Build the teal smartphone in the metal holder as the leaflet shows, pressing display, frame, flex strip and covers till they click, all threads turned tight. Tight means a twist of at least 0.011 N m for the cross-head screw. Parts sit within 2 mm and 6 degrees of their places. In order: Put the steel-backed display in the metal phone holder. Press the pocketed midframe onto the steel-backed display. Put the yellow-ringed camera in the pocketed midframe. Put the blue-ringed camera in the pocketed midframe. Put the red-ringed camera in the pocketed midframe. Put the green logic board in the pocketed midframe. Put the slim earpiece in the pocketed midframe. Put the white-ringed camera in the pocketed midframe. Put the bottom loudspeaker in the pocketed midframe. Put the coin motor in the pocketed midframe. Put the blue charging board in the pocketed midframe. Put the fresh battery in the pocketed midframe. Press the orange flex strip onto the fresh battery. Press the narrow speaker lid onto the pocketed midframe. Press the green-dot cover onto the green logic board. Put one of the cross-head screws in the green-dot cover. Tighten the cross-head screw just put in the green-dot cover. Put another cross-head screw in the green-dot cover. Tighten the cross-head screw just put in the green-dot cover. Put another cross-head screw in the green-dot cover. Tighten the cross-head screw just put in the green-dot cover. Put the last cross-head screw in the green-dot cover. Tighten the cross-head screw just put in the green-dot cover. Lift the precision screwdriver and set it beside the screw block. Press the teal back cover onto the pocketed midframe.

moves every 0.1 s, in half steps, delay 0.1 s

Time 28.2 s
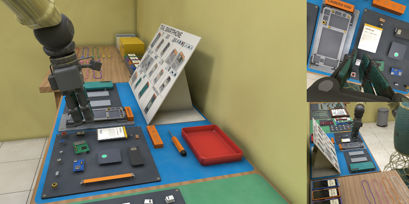C523 R451577394518598505523500403018e417445301

R484516465
hold
R499502498
R498500499500502500500
hold
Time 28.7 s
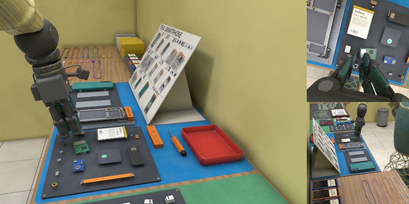C523 R447579385518598504523500403018e414444295

hold
R496512501500492500500
R494522500500486500500
R494524498
R498518499
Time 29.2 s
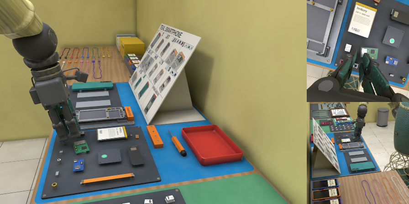C523 R446582385517598505527500404018e415444295

R498510501
hold
hold
R500500500500500500491
hold
